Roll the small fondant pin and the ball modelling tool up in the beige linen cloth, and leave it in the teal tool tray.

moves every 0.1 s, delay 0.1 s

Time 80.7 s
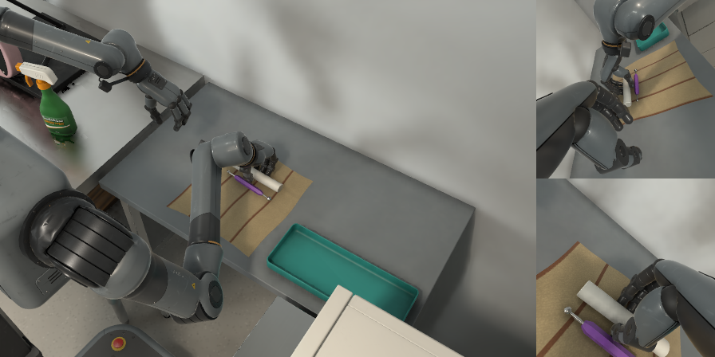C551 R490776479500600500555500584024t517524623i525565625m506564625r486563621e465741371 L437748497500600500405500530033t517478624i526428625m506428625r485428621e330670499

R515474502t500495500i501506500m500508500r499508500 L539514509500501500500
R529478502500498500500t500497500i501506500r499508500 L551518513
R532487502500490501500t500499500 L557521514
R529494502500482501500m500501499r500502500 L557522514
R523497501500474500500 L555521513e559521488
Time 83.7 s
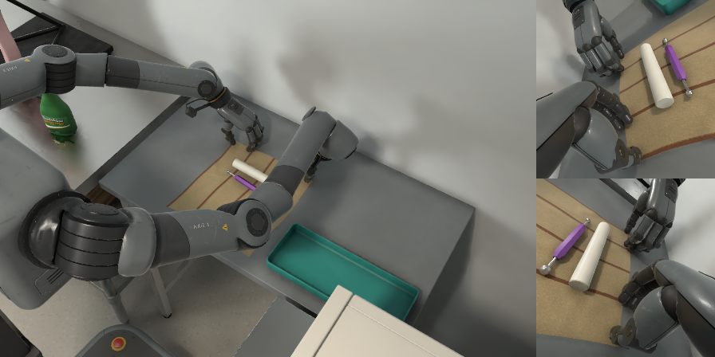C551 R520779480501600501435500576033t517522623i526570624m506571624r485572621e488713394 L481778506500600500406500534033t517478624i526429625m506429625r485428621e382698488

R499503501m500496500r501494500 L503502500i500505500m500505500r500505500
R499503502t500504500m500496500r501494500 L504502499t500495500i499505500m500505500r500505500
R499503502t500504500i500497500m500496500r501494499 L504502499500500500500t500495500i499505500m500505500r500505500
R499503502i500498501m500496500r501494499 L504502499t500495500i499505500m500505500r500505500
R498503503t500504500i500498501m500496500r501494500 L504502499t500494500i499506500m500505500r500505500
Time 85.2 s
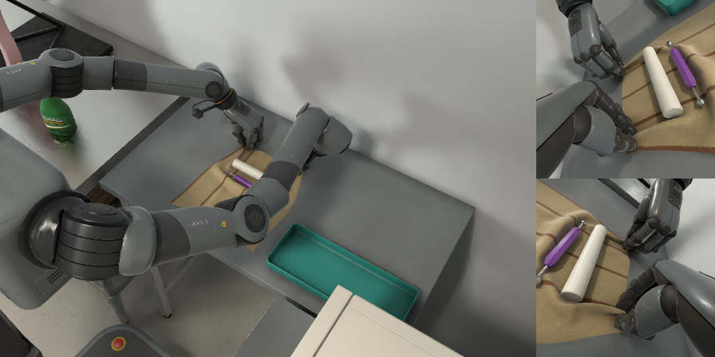C551 R517778483501600500435501576000t516538624i524553625m506551625r487547621e487713396 L485778504500600500406500534000t516462625i524449625m506450625r487452621e387699485

R500500500t501507500i500495500 L501499500t506461480i498523488m500512493
R500498500t501508499i500494499 L500497500i498523489m500511494e500494503
R498493498t502517494i499490497m500495498 L499491498
R496486496t504530487i499483493m500491495 L498485495t507463481
R492482491t506540479i498477489m500488493 L494482490
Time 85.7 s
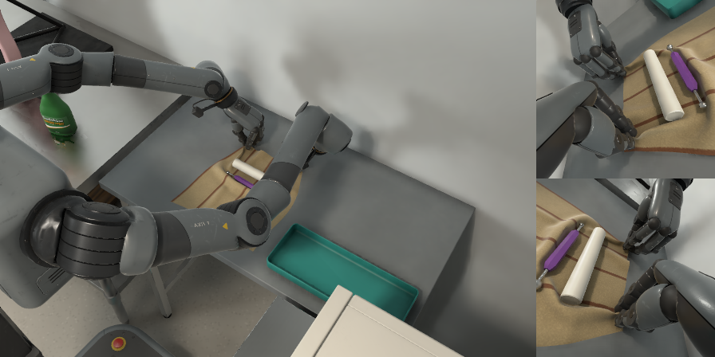C551 R517776483501600500435501576000t516540625i524552626m506548625r487547621e487713394 L485776504500600500406500534000t514461624i524450625m506451625r487452621e386696486

R489481486 L490482484
R488484483t507538480 L488483483
R489486484 L489485484
R493492490 L494491490
hold
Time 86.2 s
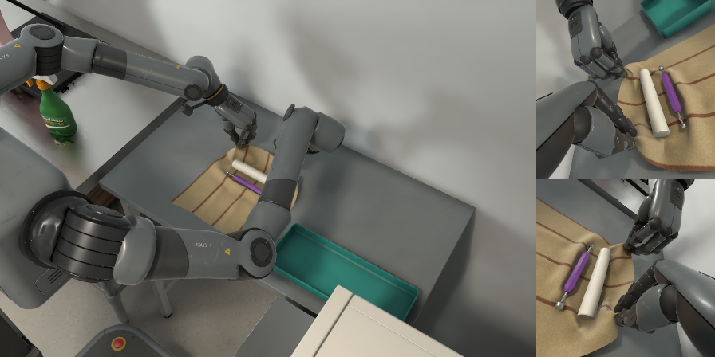C551 R511767475501600500435501576000t515542624i524552626m506547625r487547621e490719380 L480767496500600501406500533000t514461624i524450625m506451625r487452621e375689494

L500500500
hold
hold
hold
hold
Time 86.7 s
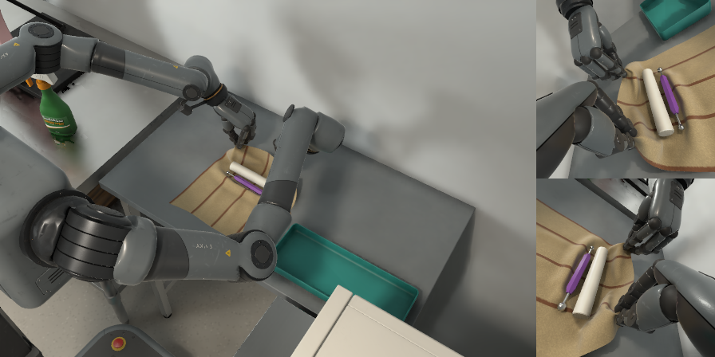C551 R511767475501600500435501576000t515542624i524552626m506547625r487547621e490719380 L480767496500600500406500533000t514461624i524450625m506451625r487452621e375689494

hold
R494500491 L494500491
R487499482 L488500482
R483500475 L483499477e485489508
R482501474e499508468 L482500475
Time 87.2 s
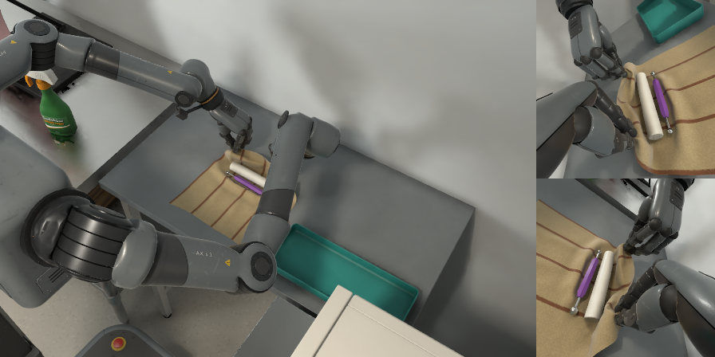C551 R507767469501600500435501576000t515542624i524552626m506547625r487547621e489722371 L476767490500600501406500533000t513460624i524451625m506451625r487452621e371686497

R483503475 L483503476
R485504478 L485505478
R487507481 L487507480
R489508484 L489507484
R491510488 L492509488
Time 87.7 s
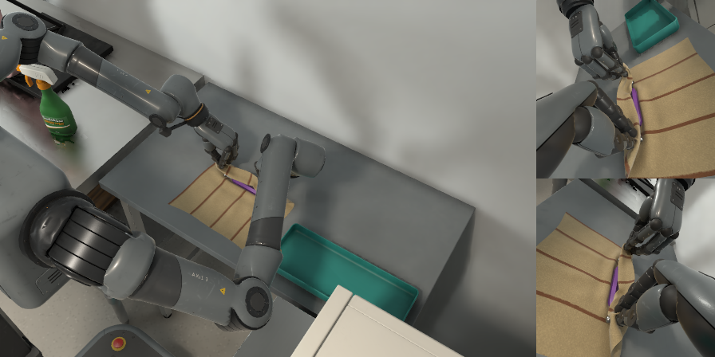C551 R499770457501600500435500576000t515542624i524552626m506547625r487547621e487725357 L468769479500600501406500533000t513460624i524451625m506451625r487452621e365686498

R494510491 L494510492
R497507495 L496507495
L499502499
hold
L500500500
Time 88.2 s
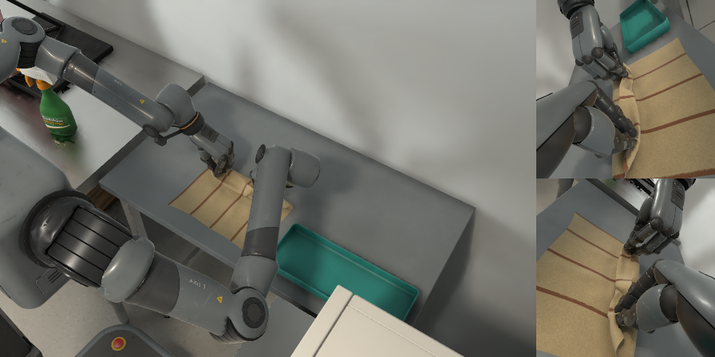C551 R497773455501600500435500576000t515542624i524552626m506547625r487547621e486726355 L467772476500600500406500533000t513460624i524451625m506451625r487452621e364688498

hold
hold
hold
hold
hold
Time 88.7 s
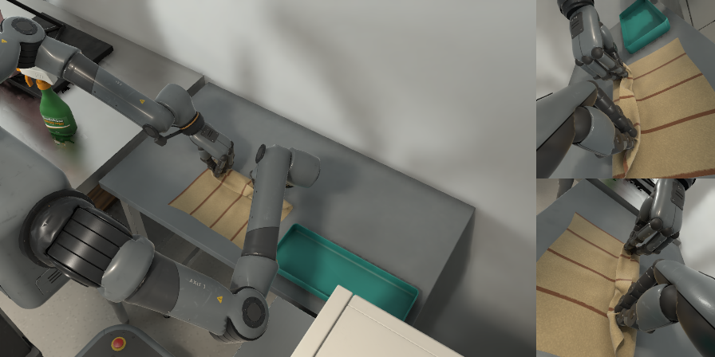C551 R497773455501600500435500576000t515542624i524552626m506547625r487547621e486726355 L467772476500600500406500533000t513460624i524451625m506451625r487452621e364688498

hold
hold
hold
L500499500
Rt506530485i499483492m500495496r500504500 Lt507471486i499516493m500506496r500497501
Rt503507496i500501499m500508500r499513501 L500499500t505492495i500499499m500493499r499492500
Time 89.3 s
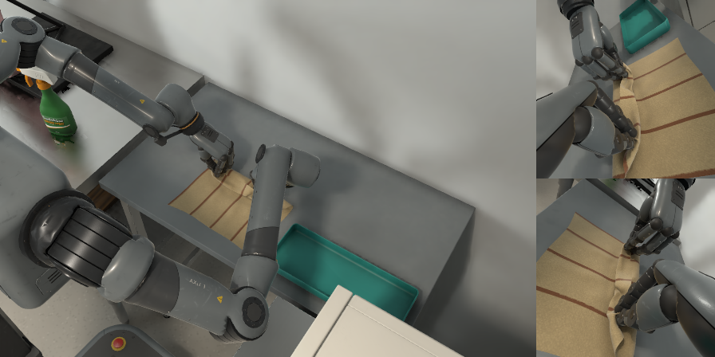C551 R497773455501600500435500576000t515542624i524553626m506548625r487548621e486726355 L467772476500600500406500533000t513460624i524451625m506450625r487452621e364688498

R499498499t502487499i501515499m500521500r498524502 L499498500t503514500i502482500m500483500r498481502
R497490495t502481500i502518499m500521500r499516500 L495490496t503519500i502477500m500479501r498480500
R495482489t501476501i502518499 L490482490500501500500t503520500i502478498m500485500
R489482475500497500500t500487500i501508500m500507500r500505498 L480482480500504500500t501510500i501490499m500493500r499493499
R483488463500493500500t500496500i500502500 L471488470500508500500t500502500e481491504
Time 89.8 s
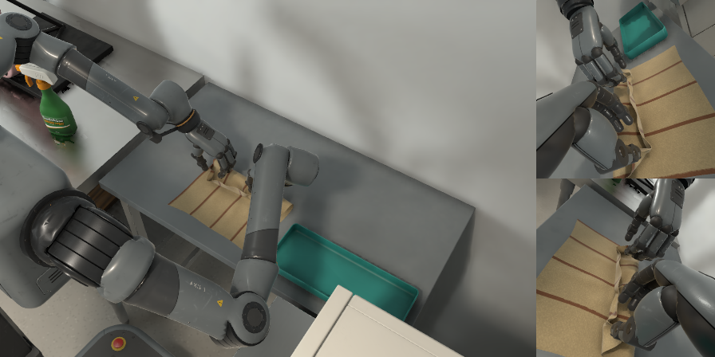C551 R496768451501600500435500576032t517523624i526572624m506570625r486568622e487726352 L464767473500600501406500535033t517478623i526428624m506429625r485430621e361686499

R480495456500483500500m500501500 L466495465500517500500i500501501e484486504
R480500456499475501500i500499500r500501500 L466500466500524500500e494481503
R484502464499476501500 L472503473500523501500e498484502
R489502475499482501500 L481502481499518501500
R494502486499490500500 L489502489499510501500
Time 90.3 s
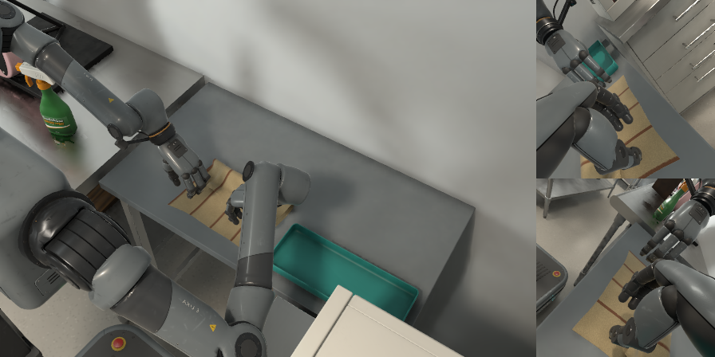C551 R486766430501600501413500550034t517521624i526572625m506572625r485572621e486722337 L447765457501600501423500564034t517479623i526428625m506428625r485428621e354679501

hold
hold
hold
hold
hold
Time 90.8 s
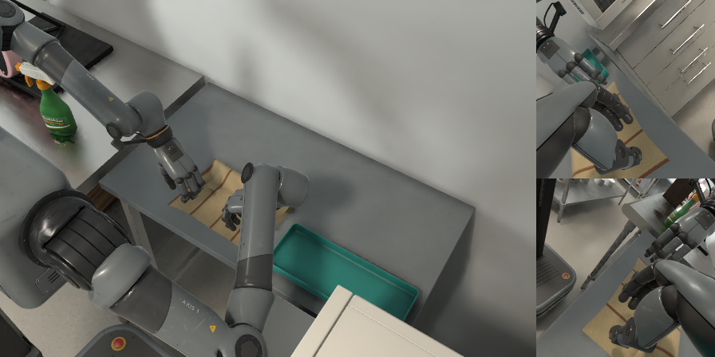C551 R485766428501600500411501545034t517521624i526572625m506572625r485572621e486721335 L446766455500600500426500568034t517479623i526428625m506428625r485428621e355678501

hold
L501500500
hold
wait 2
R496509495500500501500 L497510497500501500500
R492518491500501501500 L495520494
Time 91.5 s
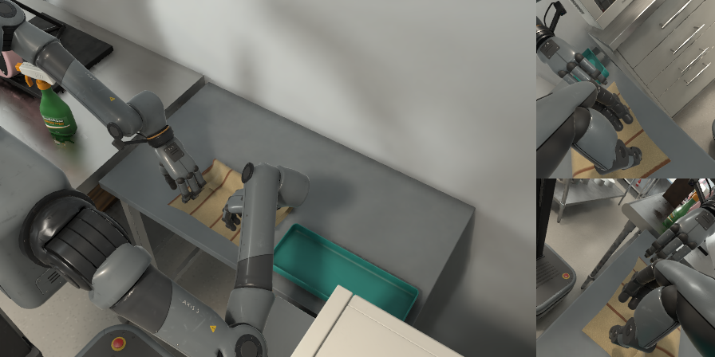C551 R485766428501600500411501545034t517521624i526572625m506572625r485572621e486721335 L446766455500600500426500568034t517479623i526428625m506428625r485428621e355678501

R493522493 L496524495500501499500
R497522497 L499522498
R499520499 L500519500
R500516500 L500516501
R500509500 L500509500
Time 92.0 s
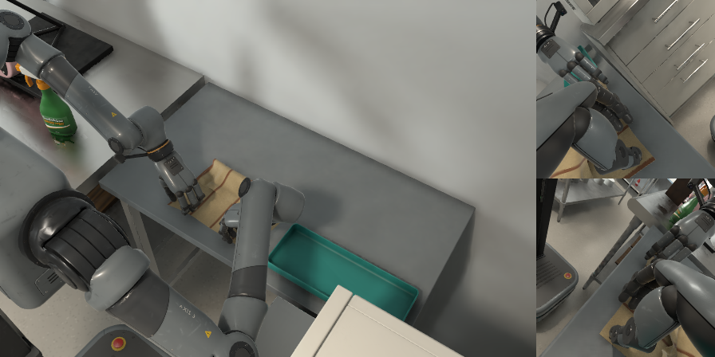C551 R482777425500600500411500546034t517521624i526572625m506572625r485572621e482723333 L445777453500600500427500569034t517479623i526428625m506428625r485428621e356685500

hold
Rt499500500
hold
Rt499503500i500499501m500498501r500498500 Lt500498500i500504500m500503500r500503500
R500503500t500505500i500496500m500496500r500496500 L501502500t500495500i499506500m500505500r500505500
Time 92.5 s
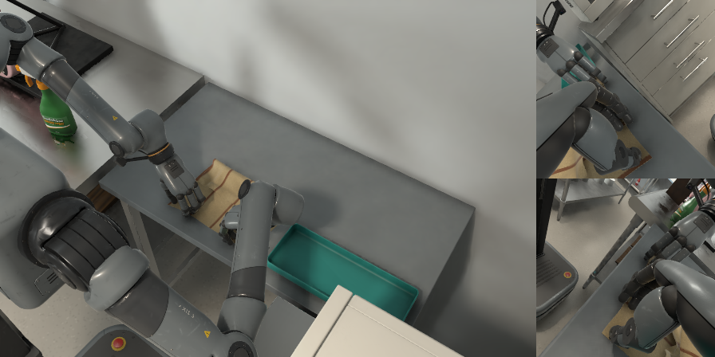C551 R482778425500600500411500546033t517521624i526571624m506571624r485572621e482724333 L445779453501600501428500569033t516479623i526429625m506429625r485429621e357686500

R499503501t500505500i500496500m500495500r500496500 L502502499i499506500m500505500
R498503501t500505500i500495500m500495500r500496500 L503503498i499506500m500505500r500505500
R498502501t500505500i500495500m500495500r500496500 L503503498t501496500i499506500m500505500r500505500
R498503501i500495500m500495500r500496500 L502503498i499506500m500505500r500505500
R498503501t500504500i500495500m500495500r500496500 L502503498t501495500i499507500m500506500r500505500
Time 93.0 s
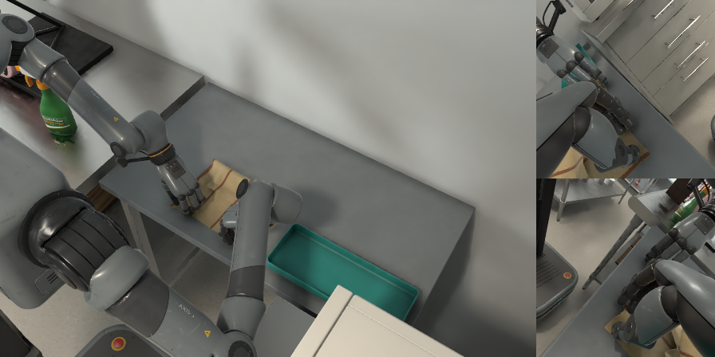C551 R481778426500600500411500546021t517528624i525566625m506564624r486566621e482724333 L446779453500600501427500569021t516475623i525438625m506436625r486436621e357687499

R498503501t500505500i500495500m500495500r500496500 L502503497t500495500i499507500m500506500r500505500
R498503501t500505500i499495500m500495500r500496500 L502503498t500495500i499507499m500506500r500505500
R498503501t500505500i499494500m500495500r500496500 L502503498t500495500i499508499m500506500r500505500
R498503502t500505500i499494500m500495500r500496500 L502503498t500495500i499507499m500506500r500505500
R498503502t500505500i499494500m500495500r500495500 L502503498t500495500m500506500r500505500
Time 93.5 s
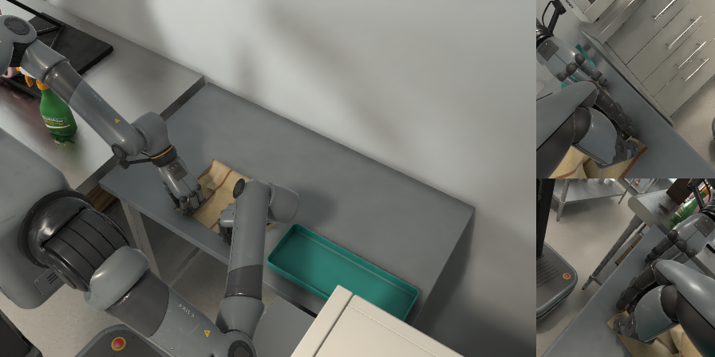C551 R480778427500600500411500546007t516533624i524558625m506557625r486560621e482724333 L447779451501600501428500569006t516469624i524448625m506445625r487444621e359687499

R498503501t501506500i499494500m500495500r500495500 L503503498t501494500m500506499r500505500
R498503501t501506500i499494500m500494500r500495500 L503503498t501494500m500505499r500505500
R498503501t500506500i499494499m500494500r500495500 Lt501494500r500505500
R499502501t500507499r500495500 L501502499t501496499m500501499
R500501501t501511496i499493497m500497498r500495500 L501501500t502483494i499509496m500505497
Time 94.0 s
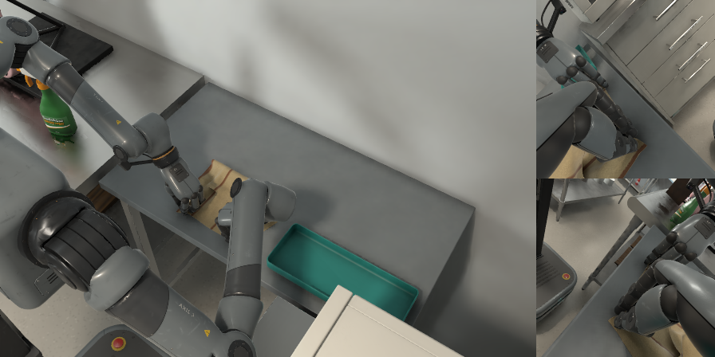C551 R478778427500600500411500546000t516537625i524551625m506550626r487552621e482725334 L448778450501600501428500569000t516465625i524450625m506451625r487452621e360688499

R500500500t503525490i499486494m500493496 L501500500t504471488i499517493m500509496
R500498500t505536483i498479490m500489494 L500498500t505464482i498522489m500511494
R500492502t505537481i498478489m500488493 L501491501
R501485505 L504485503
R506482511m500487493 L508483509t505465482e505484502
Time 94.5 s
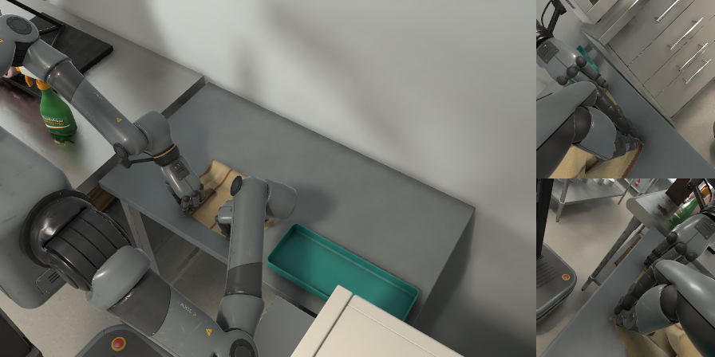C551 R479775428500600500411500546000t516541624i524550625m506550626r487548621e483724335 L449775451501600500427500569000t516463624i524451624m506453624r487453621e360686499

R510482515 L511483514
R512483517 L512483517t505465482
R511486516 L511485516
R507491510 L506491509
L502497502
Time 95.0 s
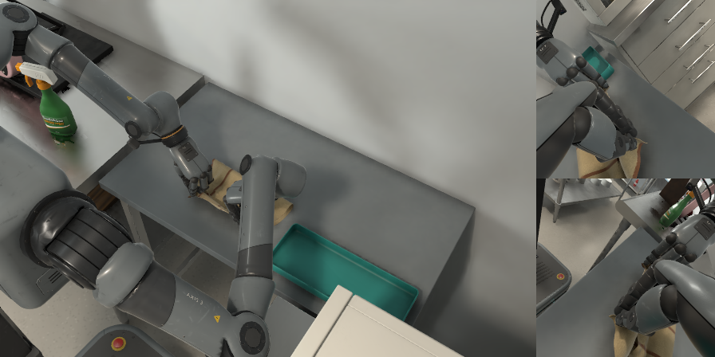C551 R484767436500600500411500546000t516541624i524550625m506550626r487548621e487723342 L454767458501600500427501569000t516463624i524451624m506453624r487453621e361680500

hold
hold
hold
hold
hold
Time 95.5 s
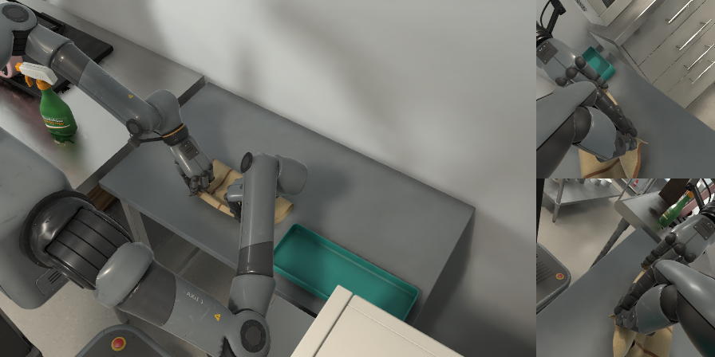C551 R484767436500600500411500546000t516541624i524550625m506550626r487548621e487723342 L454767458501600500427500569000t516463624i524451624m506453624r487453621e362680500

hold
hold
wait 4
R507498510 L507498510
R515496521 L515496521
R521494530 L521495529
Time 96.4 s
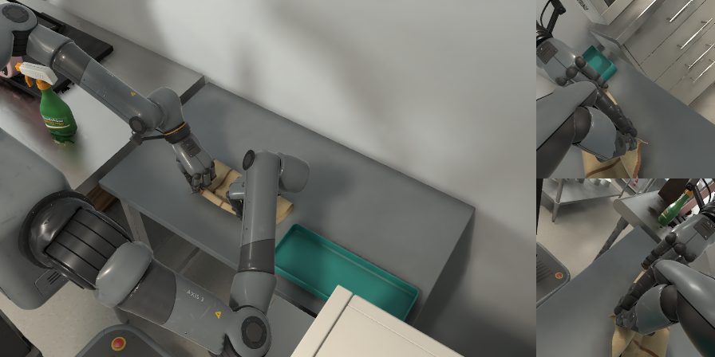C551 R486766439500600500411500546000t516541624i524550625m506550626r487548621e488723344 L456766461501600500427500569000t516463624i524451625m506453624r487453621e362680500

R523495534 L523496533
R524496535 L524497534e516506495
R524499533501501500500 L523499533501500500500
R522503531 L522502530
R520506528 L520507527
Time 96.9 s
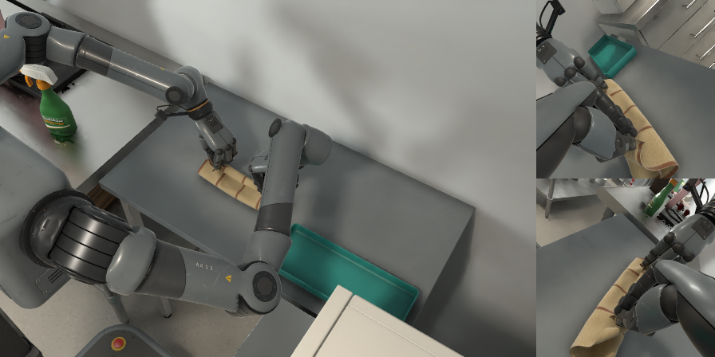C551 R499765457499600500411499546000t516541624i524550625m506550626r487548621e492720364 L468765478500600500428500569000t516463624i524451624m506453624r487453621e369684497

R518509525 L517510524
R516510522 L515511522
R512512517 L512511517
R509512512 L508512511
R505514507 L505514507
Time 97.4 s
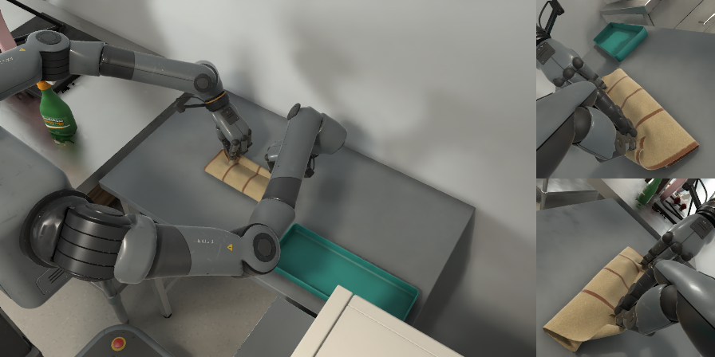C551 R507771469499600500411499546000t516541624i524550625m506550626r487548621e491716381 L477771490500600500428500569000t516463624i524451624m506453624r487453621e379692492

R503514504 L503514504
R501509502 L501509502
hold
hold
hold
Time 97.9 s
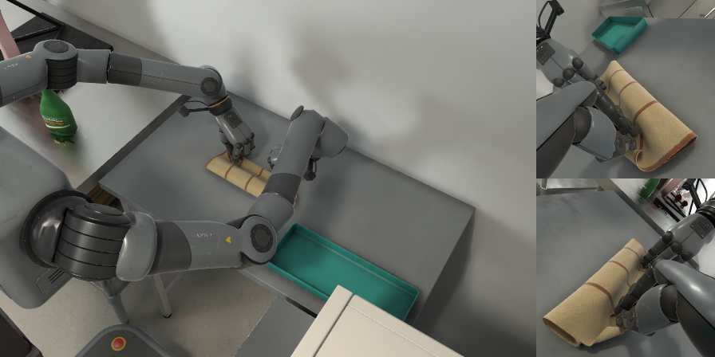C551 R508775470500600500411499546000t516541624i524550625m506551626r487548621e490716386 L478776491500600500428500569000t516463624i524451624m506453624r487453621e383695488

hold
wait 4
Rt506533483i498480490m500489494r500501500 Lt505467483i498520490m500509495r500499500
Rt503514493i500497498m500504498r499513503 Lt503480491i500506497m500499498r499492501
Rt501482501i502524503m500523501r497531502 Lt501503499i501487502m500488501r499485501
Rt501464500i503535501m500533500r497538499 Lt501516500i502478501m500479501r498476501
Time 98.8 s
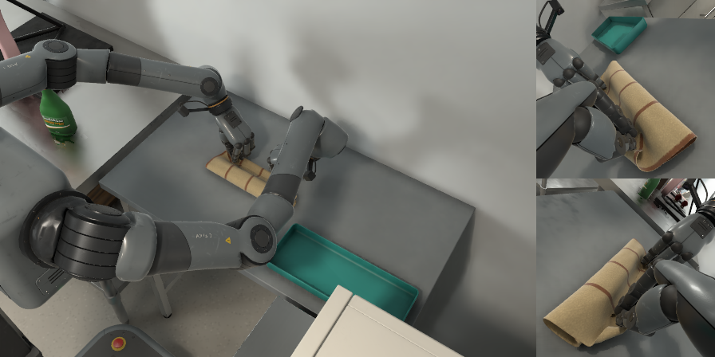C551 R508775470500600501411499546000t516541624i524550625m506552625r487551622e490716386 L478775491501600500428500569000t516462623i524450625m506452624r487450621e383695489

Rt501460501i503536499m500528500 Lt501520501i502480500m500482500r498483500
Rt500476499i502520498 Lt500514501i501487499m500486500r499491499
Rt500491499i501508498m500509499r500505499 Lt500505500i500496499m500494500
Lr500499499
hold
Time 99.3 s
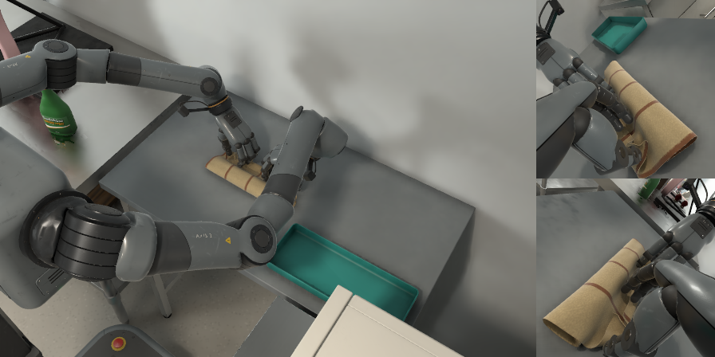C551 R508775470500600501411499546068t517503624i527590625m506587625r484589621e490716386 L478775491501600500428500569034t517479623i526428625m506428624r485428621e383695489

Rt500501500
Rt500501500
hold
R500496500 L500496500e501493502
R499486500 L499486500e497488506
R494477500 L494477501
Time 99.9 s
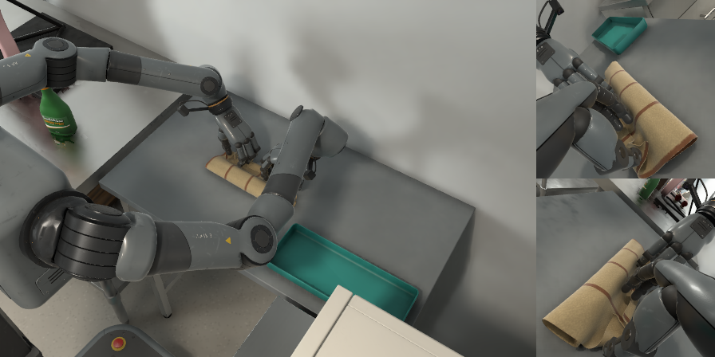C551 R508774470500600501411499546070t517504624i528590624m506590625r484590621e490716385 L478774491501600500428500569034t517479623i526428625m506428624r485428621e383694489

R481475499 L480474503
R472478499500503500500 L468475506500497500500
R475486499500512500500 L462478508500489500500
R483493500500522500500 L460480508499480501500e448471517
R489498500500528501500 L459480507499474501500e446464512
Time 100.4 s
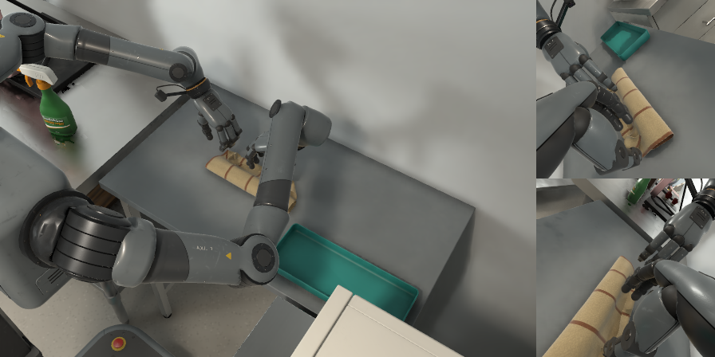C551 R497763470500600500421500561070t517504624i528590624m506590625r484590621e490720375 L462760495500600501417500556034t517479623i526428625m506428624r485428621e361681500

R492499499500530501500e492516474 L458479507499471500500e448460506
R492499499500531500500 L457479506499469500500e448463500
R491499500500531500500 L460480505499471500500
R491498501501531500500 L470483504499478500500
R491500500501531500500 L480490503499485500500
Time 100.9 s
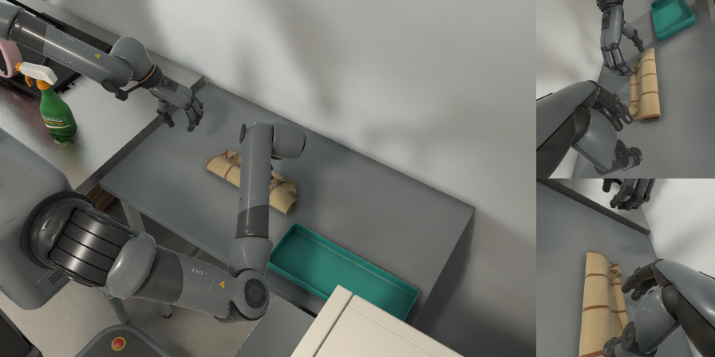C551 R493762470500600500462500593070t517504624i528590624m506590625r484590621e487727364 L442750498501600501401500511034t517479623i526428625m506428624r485428621e338666500

R492500500500531500500 L491496501499492500500
R492500500500531500500
R491500500500531500500e475517500
R490500500500531500500
R490500500500531499500
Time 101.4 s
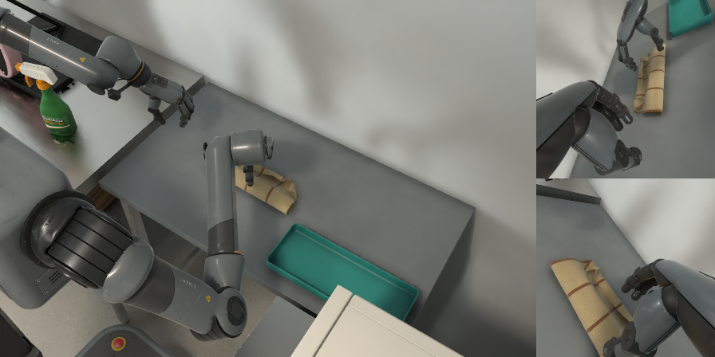C551 R489762470499600501520499598070t517504624i528590624m506590625r484590621e476736360 L439748499501600500400501501034t517479623i526428625m506428624r485428621e331666499

R491500500499528499500
R493501500499522500500
R496501500499515500500
R498501500500507500500
hold
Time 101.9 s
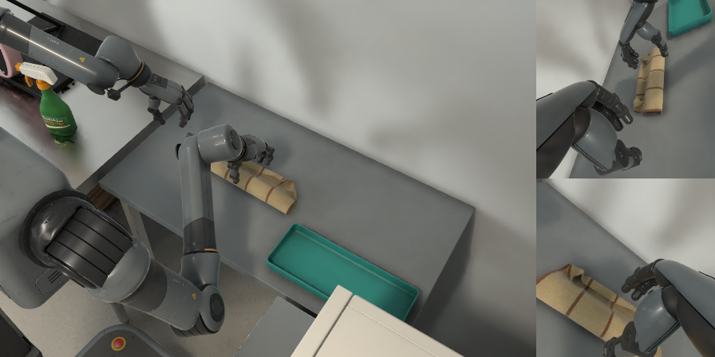C551 R485762470499600500558500582070t517504624i528590624m506590625r484590621e466741364 L438748499500600500400500501034t517479623i526428625m506428624r485428621e331666499

hold
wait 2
L499500501
hold
L499500500
hold
